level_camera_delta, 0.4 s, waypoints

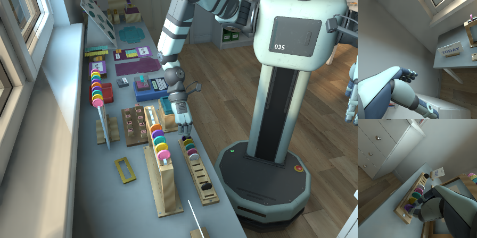R 9 611 696, 1 100 -6, 22 -6 -97, 0, tips 13 32 104, 13 47 106, 5 37 62, -8 34 55. L 339 323 448, 0 100 0, 39 0 92, 81, tips 13 10 103, 18 -89 104, 3 -89 105, -11 -90 102. Base. Camera 1395, -2 62 79, 100 3 0

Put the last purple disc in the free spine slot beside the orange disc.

R500496500t501509497i502492497m500500495r500500497 L501500500500500500500 B500500500
